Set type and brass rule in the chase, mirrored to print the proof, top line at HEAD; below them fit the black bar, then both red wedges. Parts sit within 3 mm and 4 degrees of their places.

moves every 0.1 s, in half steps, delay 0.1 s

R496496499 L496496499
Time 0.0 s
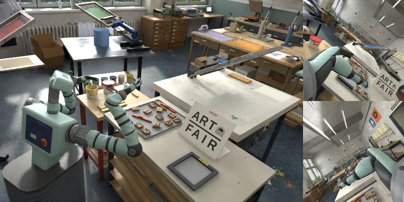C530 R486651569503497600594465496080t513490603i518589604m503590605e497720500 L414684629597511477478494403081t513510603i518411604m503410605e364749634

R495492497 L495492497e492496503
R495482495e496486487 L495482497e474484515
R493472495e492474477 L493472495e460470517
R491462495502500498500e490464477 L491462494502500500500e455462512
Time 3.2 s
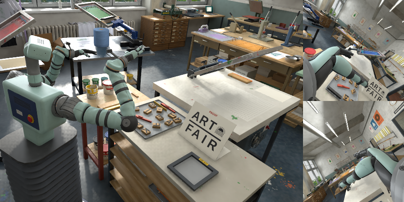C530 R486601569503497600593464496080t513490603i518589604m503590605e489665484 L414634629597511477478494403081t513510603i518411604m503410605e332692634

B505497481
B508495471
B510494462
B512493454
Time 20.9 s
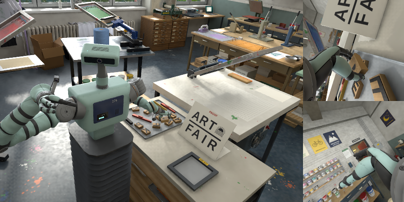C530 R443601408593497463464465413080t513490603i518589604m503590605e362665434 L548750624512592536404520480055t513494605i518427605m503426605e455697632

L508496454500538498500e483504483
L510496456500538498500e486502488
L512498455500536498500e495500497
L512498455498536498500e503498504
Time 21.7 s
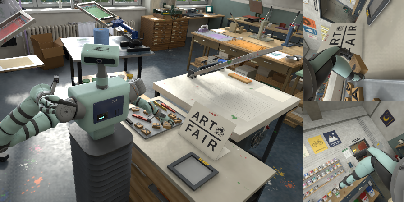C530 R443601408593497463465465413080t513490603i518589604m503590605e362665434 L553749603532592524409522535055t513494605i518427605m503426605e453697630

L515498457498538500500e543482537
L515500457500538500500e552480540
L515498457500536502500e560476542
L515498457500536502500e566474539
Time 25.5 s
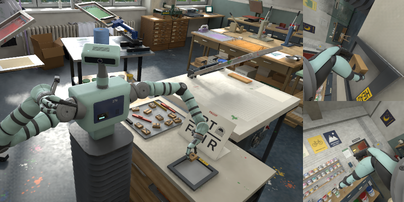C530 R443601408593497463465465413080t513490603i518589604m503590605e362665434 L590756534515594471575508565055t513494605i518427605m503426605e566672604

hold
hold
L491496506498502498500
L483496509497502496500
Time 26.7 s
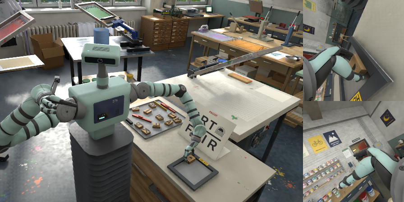C530 R444601408593497463465465413080t513490603i518589604m503590605e362665434 L588763536516594469576508564055t513494605i518427605m503426605e565676605

L496500503t500494500i500503500m500502500
Lt500501500i500499500m500499500
Lt500501500i500499500m500499500
Lt500502500i500498500m500498500
L498496502t500502500i500498500m500497500
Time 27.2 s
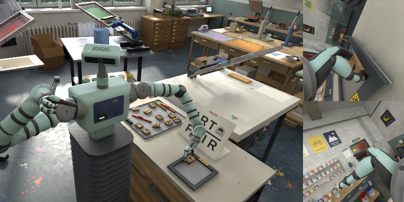C530 R443601408593497463465465413080t513490603i518589604m503590605e362665434 L587764536516594469576508564061t512497605i518424605m503424605e565677605

Lt500505500i500495500m500495500
Lt500504500i500496500m500497500
Li500498500
hold
hold
Lt500499500
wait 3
L498492500507500493500
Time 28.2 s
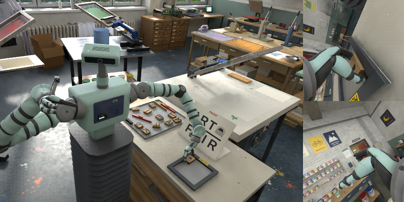C530 R443601408593497463465465413080t513490603i518589604m503590605e362665434 L587764536516594469576508564067t512500605i518421605m503421605e565677605

L498490498514500487500
L496490499518500485500
L496490499517500483500
L496492501515500481500
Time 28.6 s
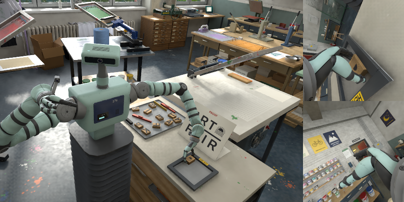C530 R443601408593497463465465413080t513490603i518589604m503590605e362665434 L587763536527594481576491565067t512500605i518421605m503421605e566671604

L496494503515502483500
L503496508508502490500
L512496512501500496500
L515496516
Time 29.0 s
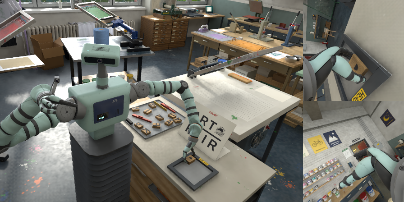C530 R443601407593497463465465413080t513490603i518589604m503590605e362665434 L588762537535593487575481563067t512500605i518421605m503421605e567668603

L515496516
L510498512
L505498507
hold
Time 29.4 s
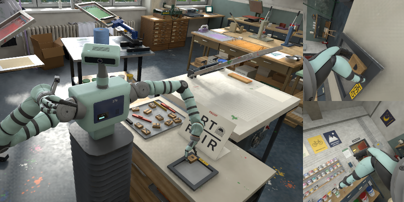C530 R443601408593497463465465413080t513490603i518589604m503590605e362665434 L591762540535593487575481563068t512500605i517420605m503420605e566668604

hold
Lm500502500
hold
Li500502500
L496490503i501503500
L496482499m501502500
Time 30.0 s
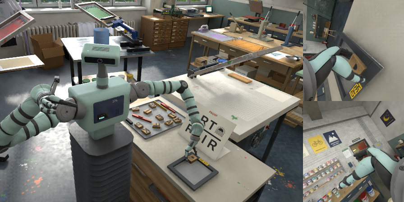C530 R443601408593497463465465413080t513490603i518589604m503590605e362665434 L591762540535593487575481563068t512500605i517420605m503420605e566668604

L496472499m501502500
L494464503t500502500i500500501m500499500
L482466511500496502500i500498500m500498500
L470472524499488504500
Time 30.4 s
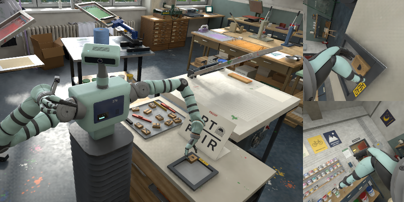C530 R444601408593497463465465413080t513490603i518589604m503590605e362665434 L590756540535593487575480564068t512501605i518421606m504421605e565662606

L459476546495480505500i499498500m500498500
L453480565491474508500
L454482573489470508500
L458484574489470508500
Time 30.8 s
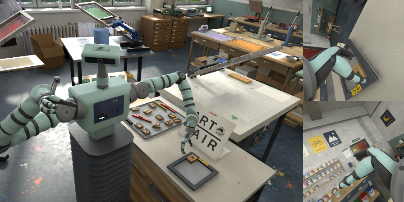C530 R443601408593497463465465413080t513490603i518589604m503590605e362665434 L582752549533594489566486574071t512502605i518419605m504419605e561654613

L462488574491472508500
L466490573493470507500
L471490574493470505500
L472490582491468504500
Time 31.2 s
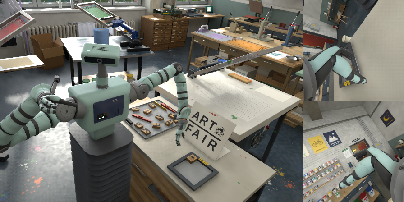C530 R443601408593497463465465413080t513490603i518589604m503590605e362665434 L573749568531595490545495589071t512502605i517419606m504419605e554639616

L475492588490464502500
L477494589492464501500
L479494589494466501500
L479496589494466499500
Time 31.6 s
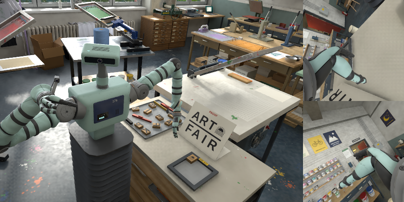C530 R443601408593497463465465413080t513490603i518589604m503590605e362665434 L568748585531595492522501597071t512502605i517419606m504419605e551635617

L481498589494466499500
L484498590496464501500
L485498590498464500500
L487498590500466500500
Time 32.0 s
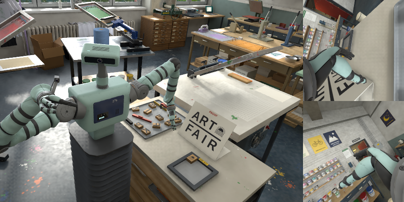C530 R443601408593497463465465413080t513490603i518589604m503590605e362665434 L564748605533594496495506600071t512502605i517419606m504419605e550636618

L491500589500466500500
L494502590502464500500
L496504590504464499500
L500506589504464499500
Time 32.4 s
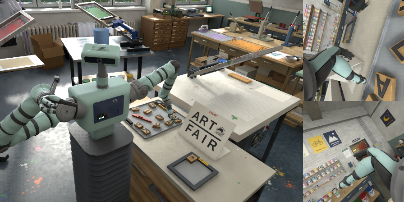C530 R443601408593497463465465413080t513490603i518589604m503590605e362665434 L562748629532594506465505593071t512502605i517419606m504419605e551643621

L506508590504464501500
L510510592504464501500
L514510591504466501500
L519512584505468503500
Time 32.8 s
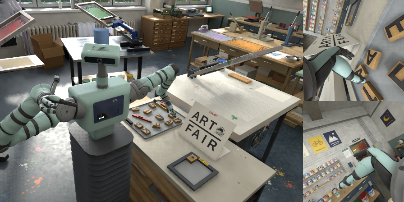C530 R443601408593497463465465413080t513490603i518589604m503590605e362665434 L563751650528595516441503581071t512502605i517419606m504419605e551651625

L521516571505472503500e501542508
L523518549504482501500
L521516527504490499500
L512506510502494500500
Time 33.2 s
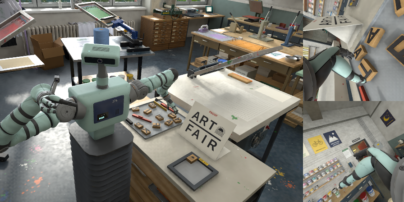C530 R443601408593497463465465413080t513490603i518589604m503590605e362665434 L567754663523595522429501570071t512502605i517419606m504419605e551658626

L502500500
hold
hold
hold
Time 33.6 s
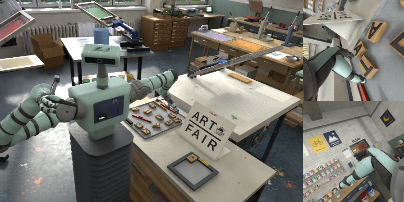C530 R443601408593497463465465413080t513490603i518589604m503590605e362665434 L568755665523595523427501568071t512502605i517419606m504419605e551659626

hold
L502498498
hold
L500498498
hold
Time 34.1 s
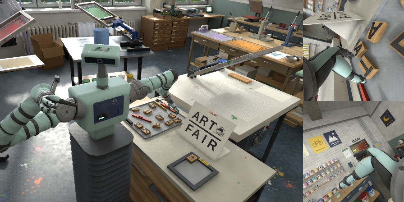C530 R443601408593497463465465413080t513490603i518589604m503590605e362665434 L569756665523595523427500568071t512502605i517419606m504419605e551659626

hold
L496512499
L493528497502498500500
L496530499
L500528500t500498500i500502500m500503500
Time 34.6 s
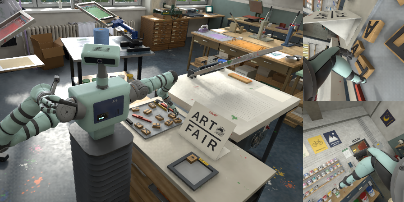C530 R443601408593497463465465413080t513490603i518589604m503590605e362665434 L568760664522594524426500568071t512502605i517419606m504419605e551662626

L500522500t500492500i500507500m500508500
L500512498t500497500i500502500m500501500
L498504498t500494500i500503500m500502500
Lt500499500m500502500
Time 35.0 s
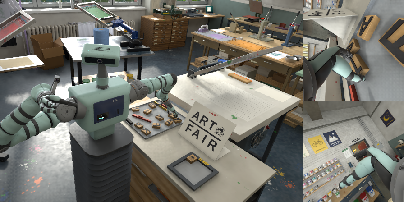C530 R443601408593497463465465413080t513490603i518589604m503590605e362665434 L568765664523594524426500568062t512497605i517423606m504422605e550667627

Lt500496500i500503500m500505500
Lt500496500i500503500m500505500
Lt500501500i500504500m499500500
Lt501500500i500499500m499500500
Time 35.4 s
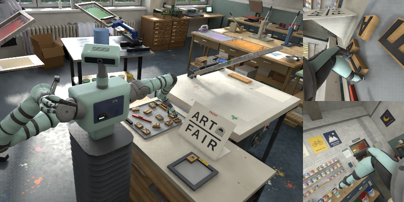C530 R443601408593497463465465413080t513490603i518589604m503590605e362665434 L568765664523594524426500568058t513496605i517425606m504425605e550667627

Lt500491500i500503500m500503500
L500490500t501482499i500508500m500506499
L500480498t501478498i500513500m501508499
L498466498
L497458496t501479497i500514499m500509499
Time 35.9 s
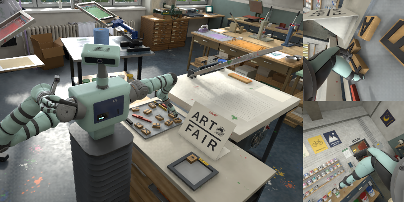C530 R443601408593497463465465413080t513490603i518589604m503590605e362665434 L568763664523594524426500568055t513493605i517426606m503426605e550665627

L489464484498506500500
L482472465498512498500
L479476439495520497500
L481478416493528497500
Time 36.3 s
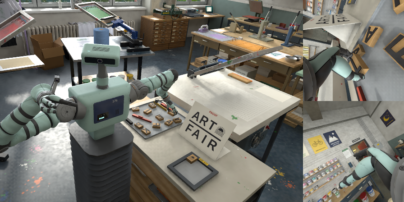C530 R443601408593497463465465413080t513490603i518589604m503590605e362665434 L566756660524594523430501571055t513494604i518427605m503426605e551657626

L485480403493532495500
L490484396491536495500t500480498i500512499
L494486396491538497500t500481498
L498486397491536497500t500482498m500508499
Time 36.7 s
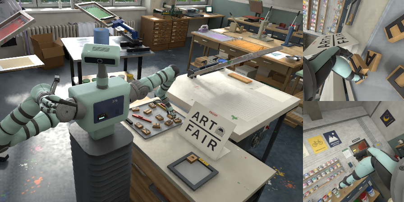C530 R443601408593497463464465413080t513490603i518589604m503590605e362665434 L562752640531594512448506585055t513494604i518427605m503426605e552649623

L502488398491536497500i500511500
L507490399492538499500t500483499i500510500m500507499
L510492399494538499500t500484499
L514492398496536499500
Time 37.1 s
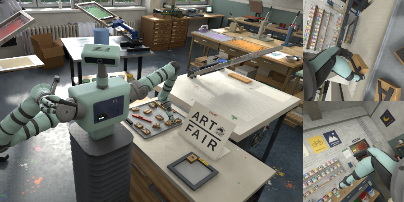C530 R443601408593497463464465413080t513490603i518589604m503590605e362665434 L563750617534594499473511596055t513494604i518426605m503426605e551642620

L517494400496536501500t501482498
L519494401496536503500t501480498i499512500m500508499
L521494401498536500500t501479498
L521496401500536500500
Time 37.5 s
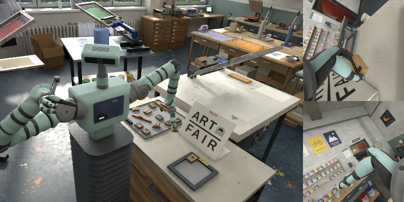C530 R443601408593497463465465413080t513490603i518589604m503590605e362665434 L567749591532594486504513599055t513494604i517427606m503427605e552638618

L523496402502536500500i500513499
L526498404502536500500t501478498
L528500404502536500500
L532500403504534499500
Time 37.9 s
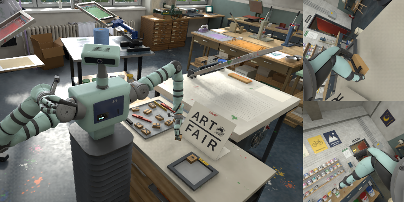C530 R443601408593497463465465413080t513490603i518589604m503590605e362665434 L572749572528594480528512595055t513494604i517427606m503427605e553641617

L536500404506534497500
L540502406506534497500
L542506407506534497500e541558456
L545510409507534495500e543554444
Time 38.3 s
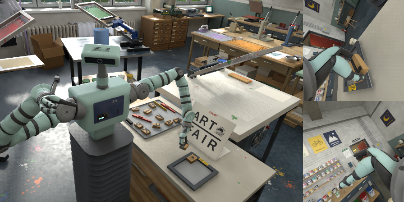C530 R443601408593497463465465413080t513490603i518589604m503590605e362665434 L581751547523594476556508583055t513494605i517427605m503427605e562655611

L548510416507532493500e539552436
L548512428507528493500
L540514450505520495500
L530514472502512498500
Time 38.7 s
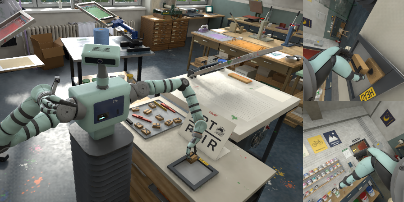C530 R444601408593497463465465413080t513490603i518589604m503590605e362665434 L591754531521595475572502569055t513494605i517427605m503427605e568664600

L514508489500506498500
hold
hold
hold
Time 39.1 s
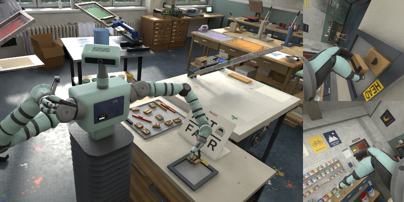C530 R443601408593497463465465413080t513490603i518589604m503590605e362665434 L595756527520595475576501564055t513494605i517427605m503427605e570668595

hold
hold
hold
L499496504
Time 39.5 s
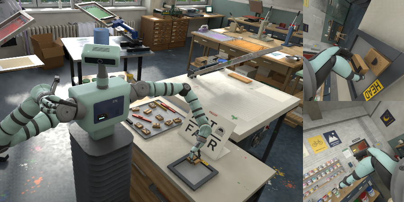C530 R443601408593497463465465413080t513490603i518589604m503590605e362665434 L595756527520595475576501565055t513494605i517427605m503427605e570668595

L499496504
hold
hold
hold
L501504496500500498500
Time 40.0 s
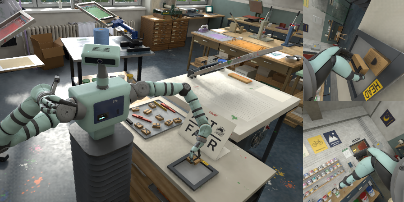C530 R443601408593497463465465413080t513490603i518589604m503590605e362665434 L595756528520595475576501565055t513494605i517427605m503427605e570668595

L505510493497500496500
L504518497497500496500
L498524500
L496522503
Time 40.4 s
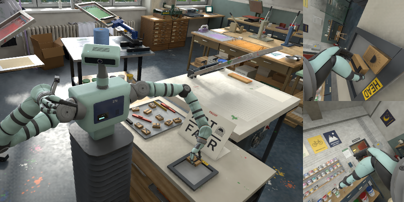C530 R443601408593497463465465413080t513490603i518589604m503590605e362665434 L596759526522594474576500565055t513494605i517427605m503427605e570671594

L496518503
L495512507
L492504510t501484499i500510500m500506500
Lt500494500i500503500m500502500
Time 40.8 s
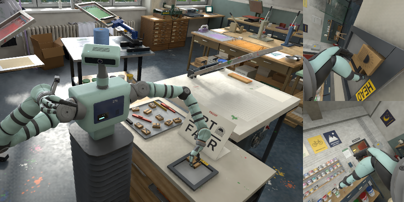C530 R443601408593497463465465413080t513490603i518589604m503590605e362665434 L596764527522594474576500565055t513494605i517427605m503427605e570674593

Lt500501500i500499500m500499500
L498498502t500501500i500499500m500499500
Lt500502500i500498500m500498500
Lt500502500i500498500m500498500
Lt500505500i500496500m500496500
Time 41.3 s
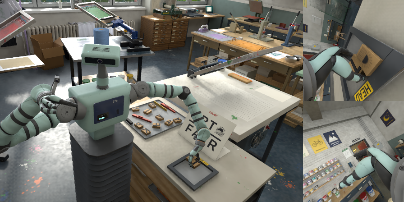C530 R443601408593497463465465413080t513490603i518589604m503590605e362665434 L595764528522594474576500565061t512497605i517424605m503424605e570674594

Lt500504500
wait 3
Lt501501500
hold
hold
L498496500
L498492498509500492500
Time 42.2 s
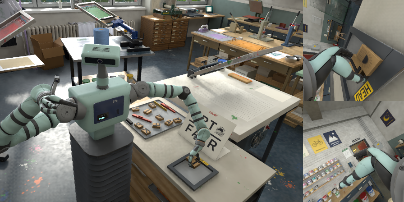C530 R443601408593497463465465413080t513490603i518589604m503590605e362665434 L595764528522594474576500565067t513500605i517421605m503421605e570674594

L498490498518500487500
L498490498520498484500
L498492500515498483500
L503492506508500488500
